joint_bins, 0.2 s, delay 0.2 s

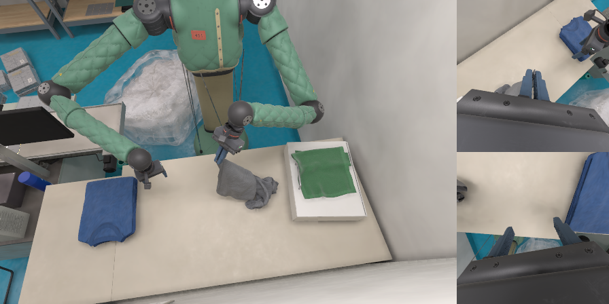R joints 67 59 -79 111 75 -85 32, 708 -320 291, 0 0 -100, 34 -94 0, 80. L joints 52 26 -44 118 53 -92 16, 746 -16 498, 40 -45 -80, -76 -65 -2, 6. Torso joints 924. Base. Camera 1139 2 1313, -46 2 -89, 11 99 -3

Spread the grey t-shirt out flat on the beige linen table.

128 128 128 128 128 128 128 185 134 125 133 134 117 129 140 16 128 128 128 128
